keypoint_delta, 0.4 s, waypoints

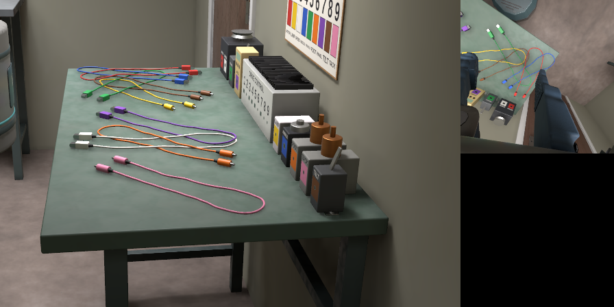R -408 194 1927, 0 100 0, -43 0 90, 90. Base. Camera 520, 1 36 93, 100 -4 0

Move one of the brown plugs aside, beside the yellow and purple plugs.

R501602500
